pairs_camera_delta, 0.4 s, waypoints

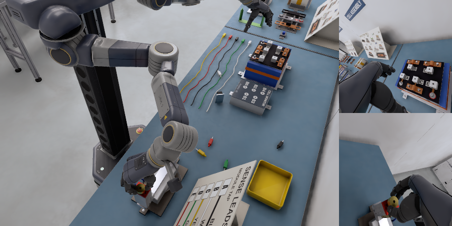R -84 215 771, 1 64 76, -99 12 -9, 21, tips 16 28 124, 24 64 126, 6 64 126, -10 40 63, -21 40 57. L 396 -388 1201, 8 67 74, -95 27 -15, 96, tips 15 12 123, 21 -106 124, 4 -106 125, -13 -107 122, -28 -104 102. Base. Camera 902, -1 -64 -76

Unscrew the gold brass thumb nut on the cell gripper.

R: position x=+0 y=+0 z=+0 rotation rx=+0.0 ry=-24.7 rz=-29.2 grip=-15 thumb thumb_x=+0 thumb_y=+18 thumb_z=-6 index index_x=-1 index_y=-9 index_z=-3 middle middle_x=+0 middle_y=-10 middle_z=-4 ring ring_x=+0 ring_y=+0 ring_z=-4 little little_x=+0 little_y=+1 little_z=-3 | L: position x=+0 y=+0 z=+0 | base forward=+0 left=+0 turn_left=+0.0
